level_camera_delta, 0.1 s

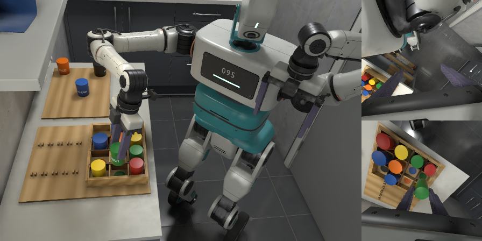R -130 756 651, -20 97 -11, 51 0 -86, 46. L 336 578 642, 0 100 0, 80 0 -59, 128. Base. Camera 911, 6 68 73, 100 -9 0

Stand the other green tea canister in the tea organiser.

R500506500500500500489 L500500500500500500500
